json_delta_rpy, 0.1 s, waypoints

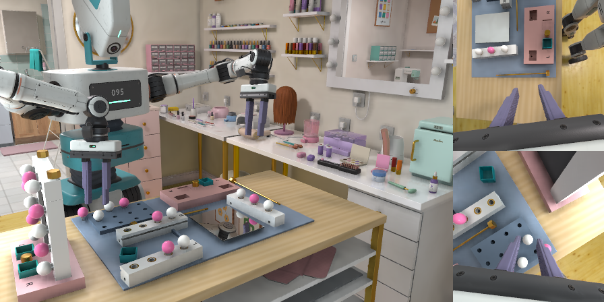R 351 -232 81, 10 -14 -98, -82 -57 0, 38. L 502 305 206, 9 -23 -97, -99 11 -11, 47. Base. Camera 1273 -780 503, -61 74 -27, 77 64 1

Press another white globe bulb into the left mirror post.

{"right": {"position": {"x": 0.4, "y": 0.1, "z": -35.8}, "rotation": {"roll": -0.2, "pitch": 0.0, "yaw": 0.3}}, "left": {"position": {"x": 0.0, "y": 0.5, "z": -0.1}, "rotation": {"roll": -0.2, "pitch": 0.2, "yaw": -0.6}}, "base": {"forward": -0.1, "left": -0.1, "turn_left": 0.0}}
